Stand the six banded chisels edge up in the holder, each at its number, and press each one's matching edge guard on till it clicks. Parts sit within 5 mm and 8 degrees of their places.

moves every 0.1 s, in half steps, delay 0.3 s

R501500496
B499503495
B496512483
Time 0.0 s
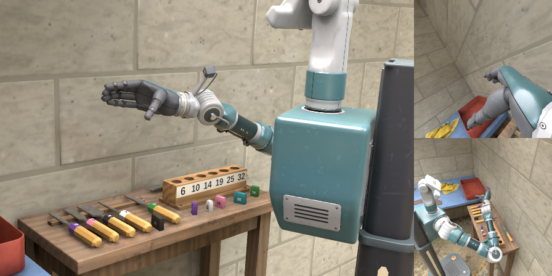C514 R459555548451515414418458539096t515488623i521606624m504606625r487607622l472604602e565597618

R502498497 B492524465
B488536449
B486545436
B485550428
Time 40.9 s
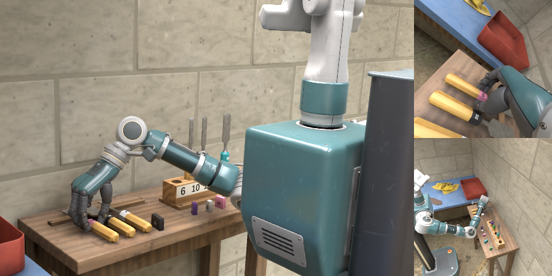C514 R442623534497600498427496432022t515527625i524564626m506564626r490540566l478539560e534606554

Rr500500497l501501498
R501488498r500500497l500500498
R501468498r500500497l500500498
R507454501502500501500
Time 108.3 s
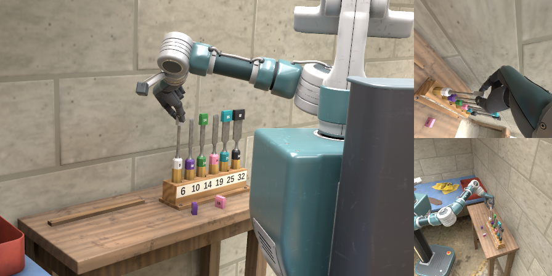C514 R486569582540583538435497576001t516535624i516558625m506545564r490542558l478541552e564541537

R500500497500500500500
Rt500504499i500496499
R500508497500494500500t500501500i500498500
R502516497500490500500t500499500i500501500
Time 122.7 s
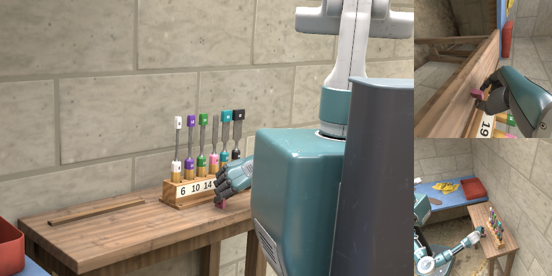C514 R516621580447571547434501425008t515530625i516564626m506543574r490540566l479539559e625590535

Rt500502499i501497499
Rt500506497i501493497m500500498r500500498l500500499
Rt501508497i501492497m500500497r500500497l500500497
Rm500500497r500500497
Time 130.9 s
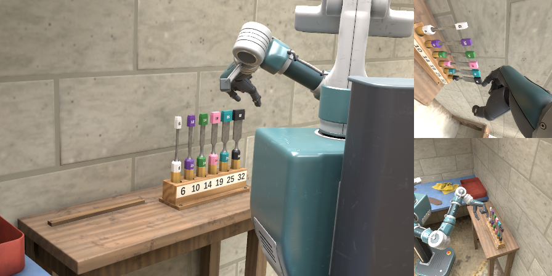C514 R528557583547572551429497570032t515514624i515579625m507544574r490540566l479539559e597556545

hold
hold
hold
hold
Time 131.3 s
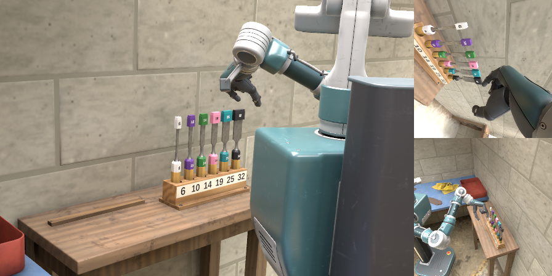C514 R528557583547572551429497570032t515514624i515579625m507544574r490540566l479539559e597556545

done
